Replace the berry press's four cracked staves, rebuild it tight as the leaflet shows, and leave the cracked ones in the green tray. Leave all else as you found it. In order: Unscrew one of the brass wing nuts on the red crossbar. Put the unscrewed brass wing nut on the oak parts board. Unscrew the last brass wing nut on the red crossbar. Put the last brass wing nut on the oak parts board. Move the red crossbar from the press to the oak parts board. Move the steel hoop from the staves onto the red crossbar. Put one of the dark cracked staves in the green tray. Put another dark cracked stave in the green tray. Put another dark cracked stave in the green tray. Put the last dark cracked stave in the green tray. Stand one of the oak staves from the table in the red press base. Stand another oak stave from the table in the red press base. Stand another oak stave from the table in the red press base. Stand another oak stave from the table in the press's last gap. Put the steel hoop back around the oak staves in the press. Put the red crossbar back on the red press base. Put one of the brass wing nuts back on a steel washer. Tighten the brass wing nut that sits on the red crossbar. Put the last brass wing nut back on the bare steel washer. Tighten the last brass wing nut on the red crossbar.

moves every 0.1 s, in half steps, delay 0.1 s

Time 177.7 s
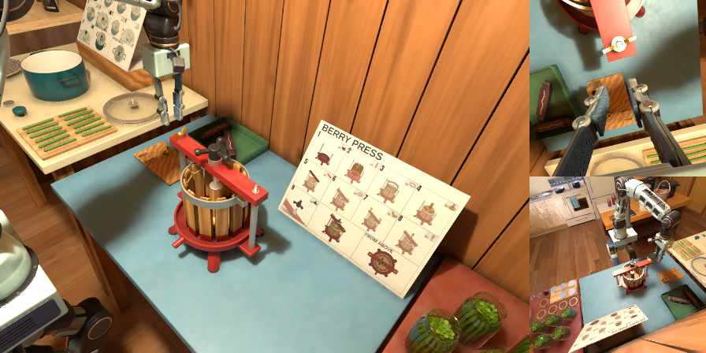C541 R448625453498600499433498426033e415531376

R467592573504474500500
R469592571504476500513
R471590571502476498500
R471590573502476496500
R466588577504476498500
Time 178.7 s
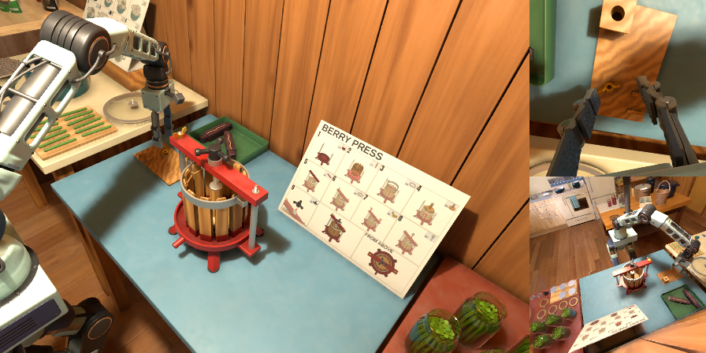C541 R430672494500600499474499403056e419568415

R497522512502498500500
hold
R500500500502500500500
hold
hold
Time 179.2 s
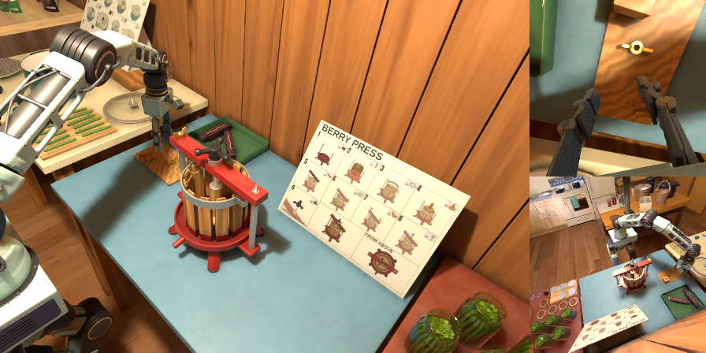C541 R428679497500600500477500403056e419573418

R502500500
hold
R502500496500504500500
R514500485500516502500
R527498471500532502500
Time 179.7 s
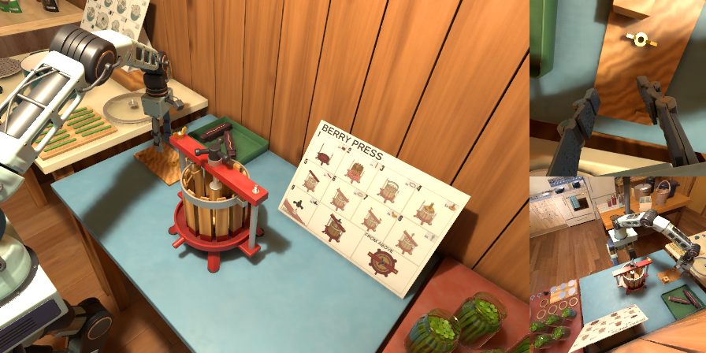C541 R428679497500600500476500403056e419573418

R537494449500552502500
R539492436500564500500
R531498447498552498500
R523506466498536498500
R512506485498518498500
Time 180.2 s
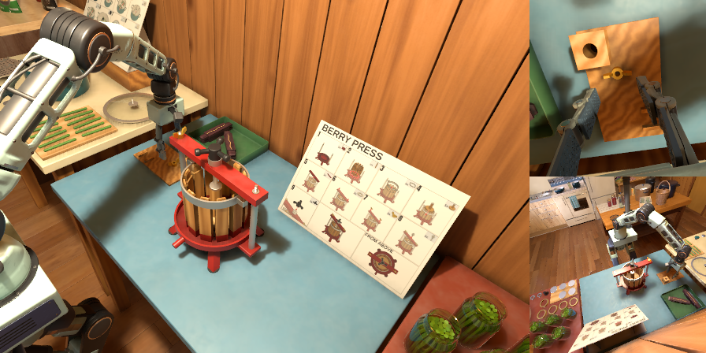C541 R437678484499600501436500423056e421563411

hold
R500500500
hold
R500504500
R500518500500502500500
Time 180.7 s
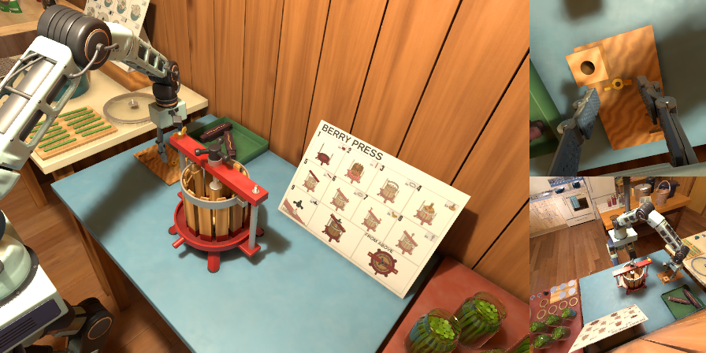C541 R439679483500600500430500429056e421562410

R500534500
R500536500
R500530500500502500500
R500518500
hold
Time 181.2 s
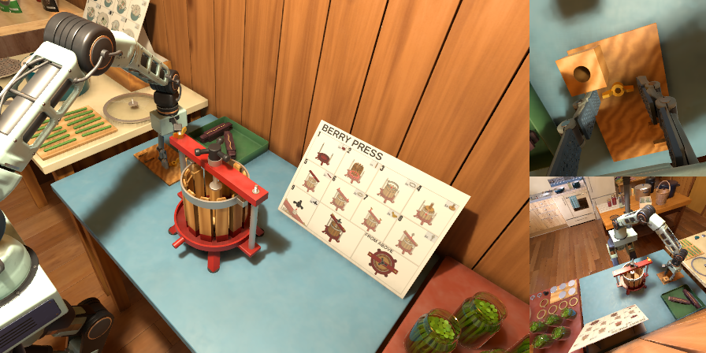C541 R439686482500600500429500430056e421566413

hold
R500500500500500500474
hold
hold
hold
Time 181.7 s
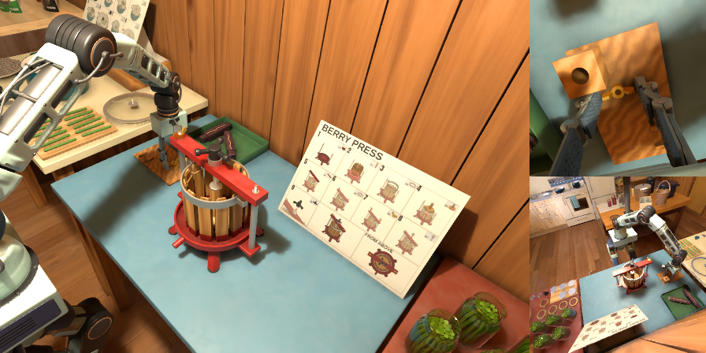C541 R439687483500600500429500430045e421566413

hold
hold
hold
hold
R500474500
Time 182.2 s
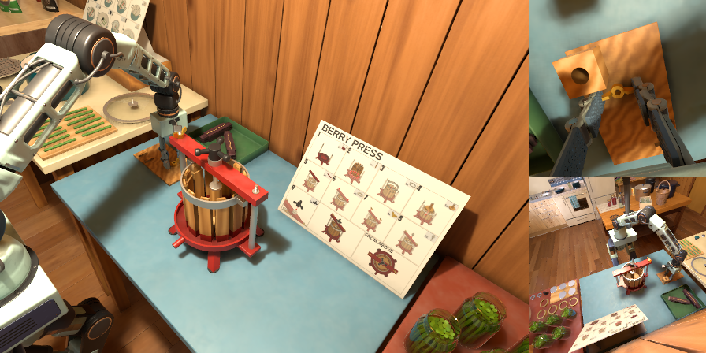C541 R439687483500600500429500430042e421566413

R500444498e502470480
R499414494496504502500
R503398486492510503500
R522390478491516505500
R547394469494520503500
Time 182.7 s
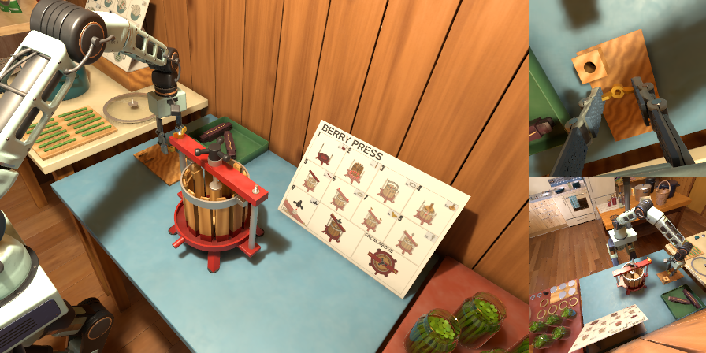C541 R439667480499600497425497434042e420558408

R568406461494520501500
R577416457496518502500
R583426450498516500500
R588434446498516500500
R588438441500516498500
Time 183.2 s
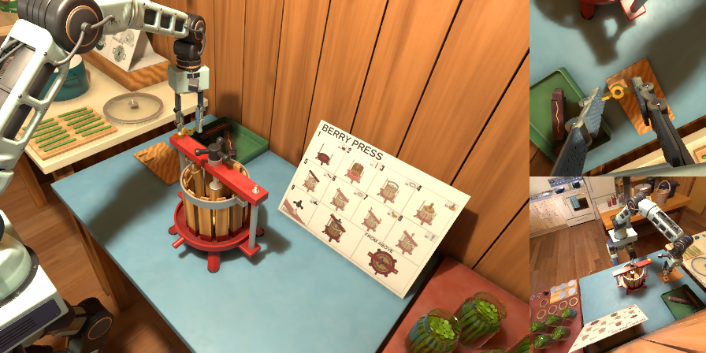C541 R459643468497600495415495448042e424549397

R591444437500514498500e528480457
R587446432502512498500e527482454
R588450428502512498500e520482456
R580452422502514496500e517480455
R579454415502514496500
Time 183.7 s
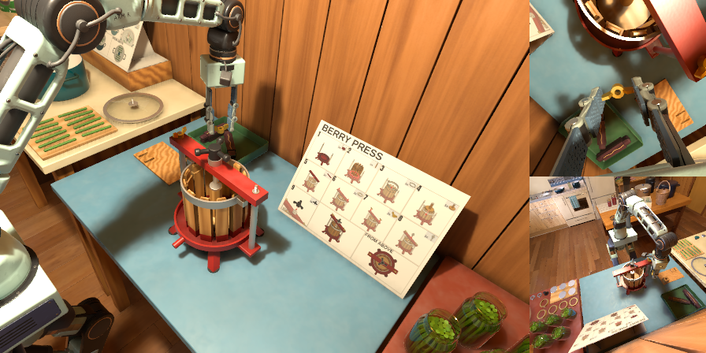C541 R484627450498600497409497459042e431543386

R573458411504512498500
R568460406504512498500
R558462399502510498500
R551464395500508498500
R539470389
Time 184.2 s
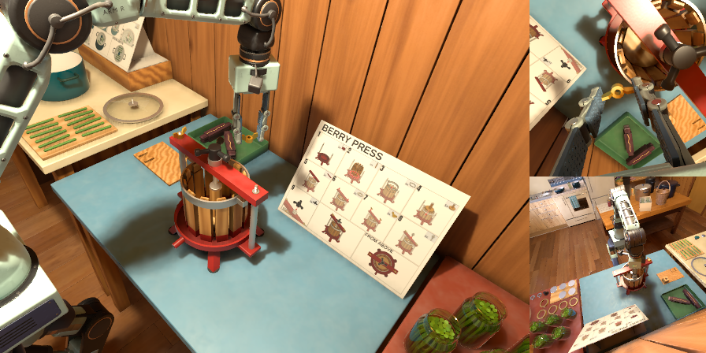C541 R502616423500600501405500470042e433537372

R527478386498502500500
R514490385
R501502392
R495518425
R494528463
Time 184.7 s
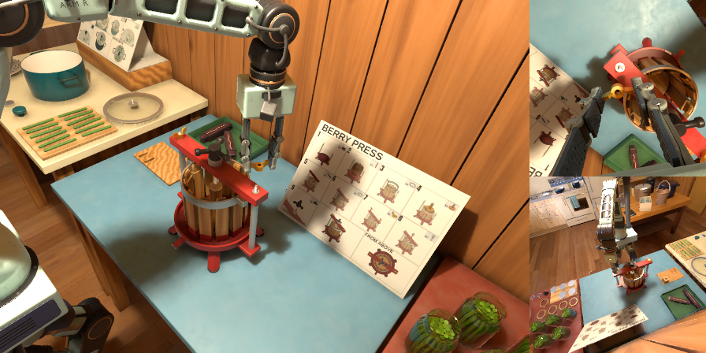C541 R507613393500600500404501471042e428530358

R497520488
hold
hold
hold
R500504500502502502500
R500508500504502502500
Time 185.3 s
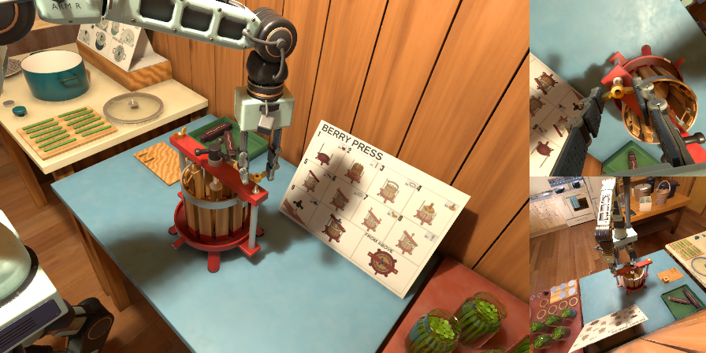C541 R506616390500600500404500471042e427529357

R500514500
R500520500
R500520500
R500518500
R500510500
